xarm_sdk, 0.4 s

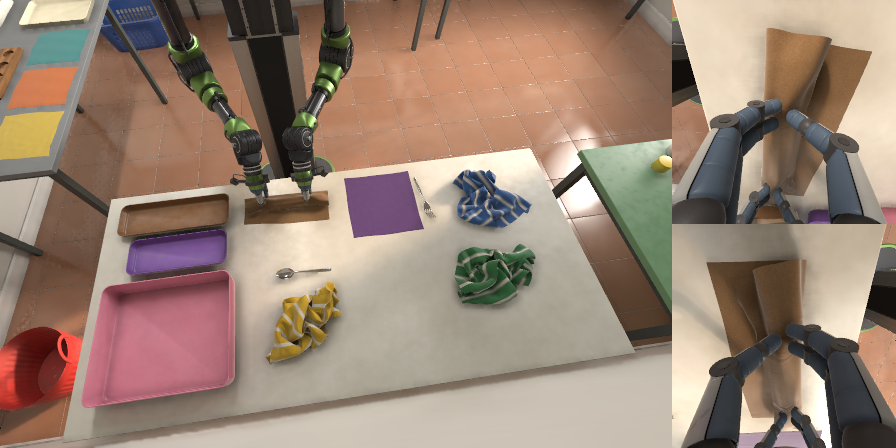R 405 -85 46, 0 0 -100, -100 0 0, 5, tips 0 -12 146, 12 11 146, -12 11 147. L 411 76 45, 0 0 -100, 100 0 0, 6, tips 0 11 145, 12 -11 147, -12 -12 147. Base. Camera 1044 117 1057, -44 5 -90, 13 99 -1
right.set_servo_cartesian([404.6, -85.0, 46.1, -179.8, 0.2, -90.1])
right.set_gripper_position(37)
right.move_thumb(0.0, -11.5, 145.6)
right.move_index(11.5, 10.8, 146.4)
right.move_middle(-11.5, 11.3, 146.9)
left.set_servo_cartesian([411.2, 76.4, 45.2, -179.9, 0.3, 90.1])
left.set_gripper_position(38)
left.move_thumb(0.0, 11.3, 145.4)
left.move_index(11.5, -10.7, 146.9)
left.move_middle(-11.5, -12.2, 147.4)
base.move(0.0, 0.0, 0.0)

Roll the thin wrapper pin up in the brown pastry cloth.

right.set_servo_cartesian([391.7, -84.9, 46.2, -179.8, 0.2, -90.1])
right.set_gripper_position(36)
right.move_thumb(0.0, -11.5, 145.4)
right.move_index(11.5, 10.3, 146.7)
right.move_middle(-11.5, 10.5, 146.8)
left.set_servo_cartesian([398.9, 76.1, 44.4, -179.9, 0.3, 90.1])
left.set_gripper_position(33)
left.move_thumb(0.0, 11.5, 145.4)
left.move_index(11.5, -10.2, 146.2)
left.move_middle(-11.5, -11.0, 146.6)
